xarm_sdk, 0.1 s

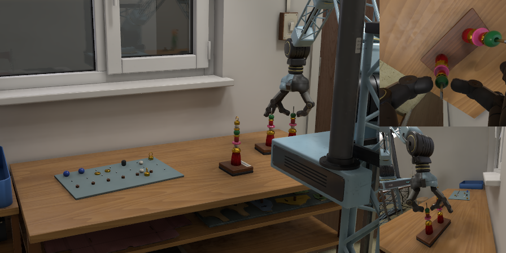R 746 -254 147, 0 0 -100, 81 58 1, 27, tips 0 -28 158, 30 104 172, 0 23 160, -30 103 172. Base. Camera -875 940 629, 88 -39 -26, -41 -91 0
arm.set_servo_cartesian([745.6, -253.8, 146.8, 179.6, -0.1, 125.8])
arm.set_gripper_position(151)
arm.move_thumb(0.0, -27.5, 157.8)
arm.move_index(30.3, 103.7, 171.7)
arm.move_middle(0.0, 22.9, 160.0)
arm.move_ring(-30.3, 103.3, 171.9)
base.move(0.0, 0.0, 0.0)

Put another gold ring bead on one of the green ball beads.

arm.set_servo_cartesian([745.8, -253.9, 170.5, 179.6, 0.0, 125.7])
arm.set_gripper_position(158)
arm.move_thumb(0.0, -26.8, 157.9)
arm.move_index(30.3, 120.7, 160.2)
arm.move_middle(0.0, 25.4, 160.0)
arm.move_ring(-30.3, 120.8, 160.4)
